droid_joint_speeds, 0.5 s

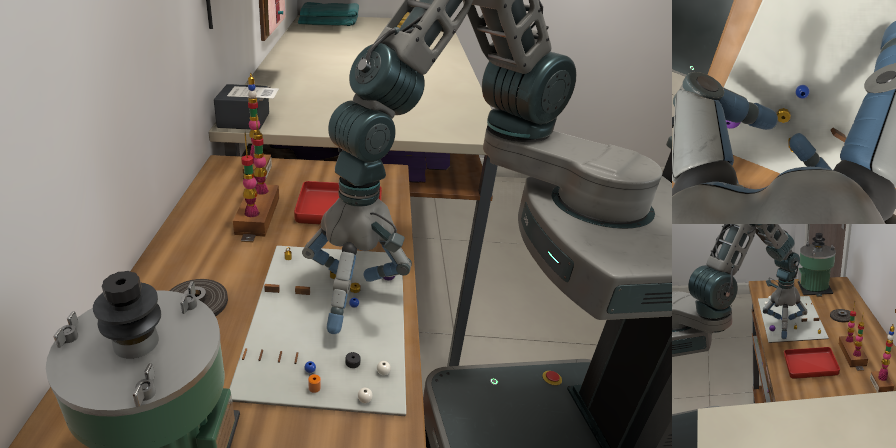R joints 48 -77 29 118 -1 32 50, 474 50 19, 0 2 -100, 93 -35 0, 26, tips 0 -23 127, 124 0 138, 0 23 127, -124 0 138. Torso joints 520. Base. Camera 571 719 555, -8 -84 -53, -100 9 1

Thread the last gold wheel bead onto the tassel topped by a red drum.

[-0.02, 0.02, 0.14, -0.01, 0.00, -0.12, 0.00, 0.84, 0.000, 0.000, 0.000, -0.001, 0.000, 0.002, 0.000, 0.000, 0.000, 0.000, 0.000, 0.000, 0.000, 0.000, 0.000, 0.000]
